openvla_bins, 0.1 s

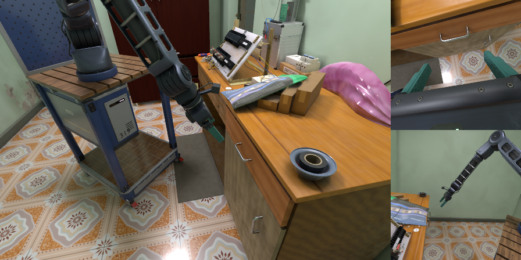R 68 -5 673, 57 62 54, 18 54 -82, 110. Camera 562, -6 -82 -56

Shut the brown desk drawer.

done
